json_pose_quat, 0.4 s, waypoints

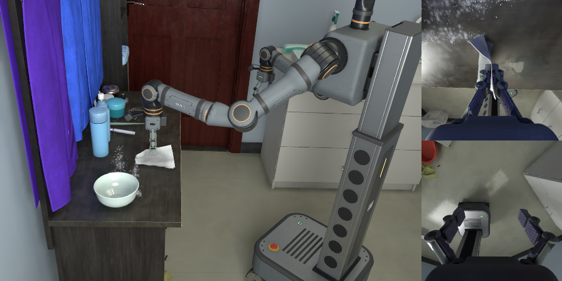R 532 -216 15, 0 0 -100, 0 -100 0, 106. L 487 551 53, -4 3 -100, 71 -70 -5, 2. Camera -496 1451 884, 54 -67 -51, -75 -65 7
{"right": {"position": [0.532, -0.216, 0.015], "rotation": [0.001, 1.000, 0.000, -0.001], "gripper": 0.106}, "left": {"position": [0.487, 0.551, 0.053], "rotation": [0.022, -0.923, -0.385, 0.014], "gripper": 0.002}}

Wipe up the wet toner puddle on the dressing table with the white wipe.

{"right": {"position": [0.531, -0.216, 0.014], "rotation": [0.000, 1.000, 0.000, -0.001]}, "left": {"position": [0.568, 0.472, 0.019], "rotation": [0.034, -0.923, -0.383, 0.014], "gripper": 0.006}}
